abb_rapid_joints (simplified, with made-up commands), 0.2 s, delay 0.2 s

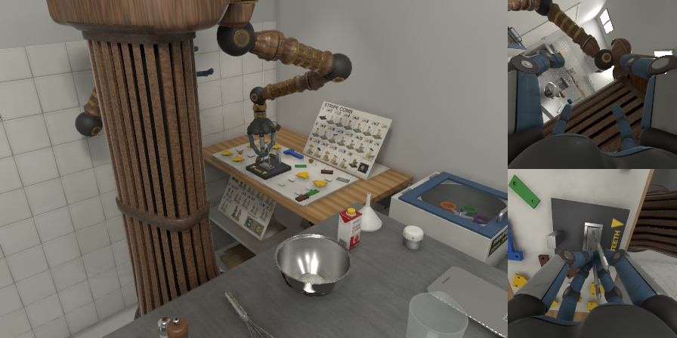R joints 38 74 -124 118 60 -75 -32, 460 -120 958, -3 -9 -99, -54 84 -6, 0, tips 0 -9 178, 10 2 178, 0 11 180, -10 1 179. L joints -48 -36 51 141 136 -82 130, 258 93 1388, -25 -92 30, 38 19 90, 138, tips 0 79 179, 78 0 179, 0 -79 179, -78 0 179. Torso joints 574. Base. Camera -1034 -995 1714, 76 48 -44, 52 -85 -2
T_ROB_R: MoveAbsJ [37.9,73.7,-124.1,117.6,59.9,-75.1,-32.3], v10, fine, tool0;
T_ROB_R: g_MoveTo 0.0;
T_ROB_R: Set_thumb [0.0,-8.6,178.1];
T_ROB_R: Set_index [10.2,2.3,178.4];
T_ROB_R: Set_middle [-0.5,10.8,179.6];
T_ROB_R: Set_ring [-9.5,1.1,178.7];
T_ROB_L: MoveAbsJ [-48.4,-36.5,50.6,141.1,135.7,-82.1,130.1], v10, fine, tool0;
T_ROB_L: g_MoveTo 137.9;
T_ROB_L: Set_thumb [0.0,78.9,179.0];
T_ROB_L: Set_index [78.2,0.0,178.7];
T_ROB_L: Set_middle [0.0,-78.6,178.9];
T_ROB_L: Set_ring [-78.2,0.0,178.7];
Set_torso [573.8];
Set_base [0.0,0.0,0.0];

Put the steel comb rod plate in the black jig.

T_ROB_R: MoveAbsJ [39.1,73.8,-124.1,117.2,60.7,-73.8,-34.2], v30, fine, tool0;
T_ROB_R: Set_thumb [-0.5,-7.3,177.2];
T_ROB_R: Set_index [7.7,2.2,176.9];
T_ROB_R: Set_middle [0.0,8.8,178.6];
T_ROB_R: Set_ring [-8.6,1.1,178.2];
T_ROB_L: g_MoveTo 138.2;
T_ROB_L: Set_thumb [0.0,78.6,179.0];
T_ROB_L: Set_index [78.6,0.0,178.7];
T_ROB_L: Set_middle [0.0,-78.5,178.7];
T_ROB_L: Set_ring [-78.6,0.0,178.7];
Set_base [0.0,0.1,0.0];
